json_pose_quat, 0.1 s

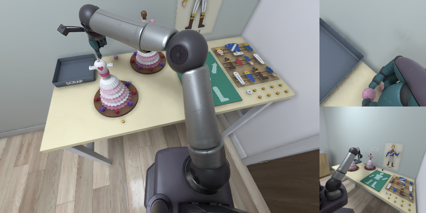R 561 479 120, -4 9 -99, 89 45 1, 9, tips 15 30 124, 15 64 125, 6 44 64, -10 41 57, -22 41 52. Base. Camera 10 157 546, 52 2 -86, 3 -100 0
{"arm": {"position": [0.561, 0.479, 0.120], "rotation": [0.041, -0.523, -0.851, -0.029], "gripper": 0.009, "thumb": [0.015, 0.030, 0.124], "index": [0.015, 0.064, 0.125], "middle": [0.006, 0.044, 0.064], "ring": [-0.010, 0.041, 0.057], "little": [-0.022, 0.041, 0.052]}, "base": [0.000, 0.000, 0.000]}

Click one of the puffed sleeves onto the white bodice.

{"arm": {"position": [0.508, 0.471, 0.161], "rotation": [0.045, -0.508, -0.860, -0.025], "gripper": 0.000, "thumb": [0.016, 0.039, 0.122], "index": [0.016, 0.055, 0.122], "middle": [0.006, 0.045, 0.063], "ring": [-0.011, 0.042, 0.057], "little": [-0.021, 0.042, 0.051]}}
